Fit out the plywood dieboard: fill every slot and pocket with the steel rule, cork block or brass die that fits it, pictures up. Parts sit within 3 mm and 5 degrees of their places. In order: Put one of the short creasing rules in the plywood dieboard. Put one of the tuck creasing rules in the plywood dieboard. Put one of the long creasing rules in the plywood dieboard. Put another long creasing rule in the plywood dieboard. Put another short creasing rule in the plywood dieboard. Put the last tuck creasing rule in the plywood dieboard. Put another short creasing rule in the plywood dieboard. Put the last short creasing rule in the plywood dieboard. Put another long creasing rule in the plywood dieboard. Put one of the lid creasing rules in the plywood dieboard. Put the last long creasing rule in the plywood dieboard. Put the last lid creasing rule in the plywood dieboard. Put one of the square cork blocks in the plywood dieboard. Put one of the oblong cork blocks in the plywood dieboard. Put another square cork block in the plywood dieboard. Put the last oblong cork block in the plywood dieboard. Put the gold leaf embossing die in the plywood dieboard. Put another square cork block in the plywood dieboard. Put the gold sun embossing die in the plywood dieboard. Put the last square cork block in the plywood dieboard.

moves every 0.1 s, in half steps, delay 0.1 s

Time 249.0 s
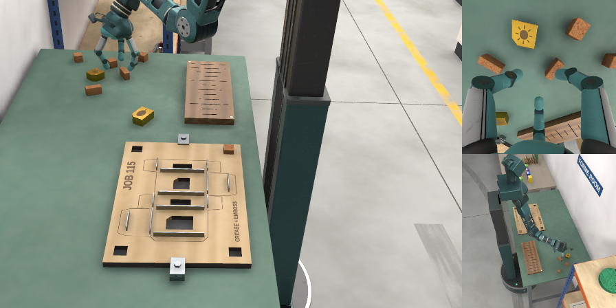C536 R424697633500600499586500551063t500460652i535520653m466520653e483644594

R494508520
R497504505
hold
R500500500
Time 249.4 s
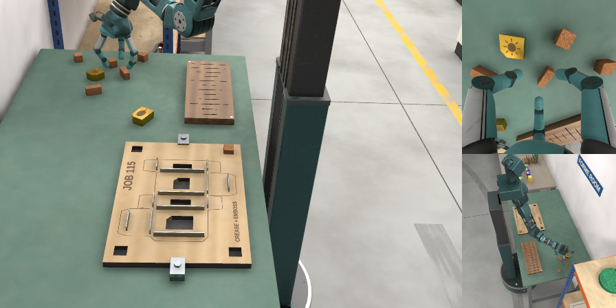C536 R423698636500600500587500550063t500460652i535520653m466520653e482643596

hold
R500502500
R500512498
R498524498
R498530498500502500500
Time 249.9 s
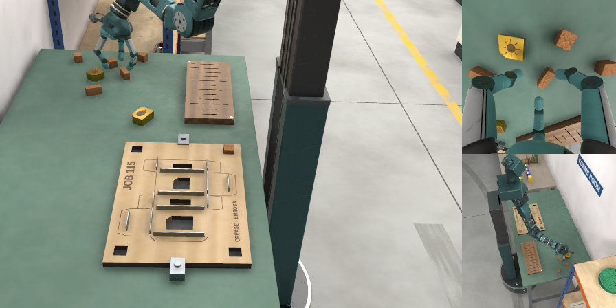C536 R423701636500600500587500550063t500460652i535520653m466520653e482643596

R498530500t500502500i497498500m503499500
R500524500500500502500t500508500i492496500m507496500
R500516500t500512500i489494500m511494500
R500508500t500506500i496498500m504498500
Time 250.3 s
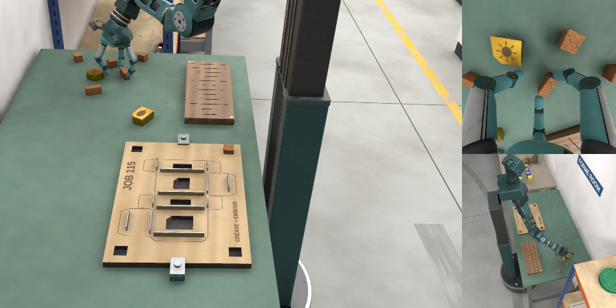C536 R422706636500600500587500549054t500465652i530518653m469518653e482643596

R500504500t500500499i496498498m504498498
Rt500501498i492495496m508495496
Rt500504498i489494496m511494496
hold
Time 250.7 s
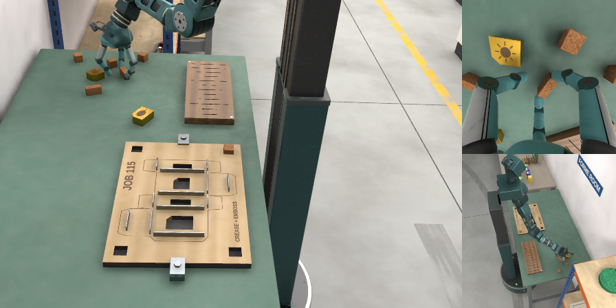C536 R422707636500600500587500549047t500471651i529517652m471517652e482643596

hold
hold
hold
R500492500
R500480500
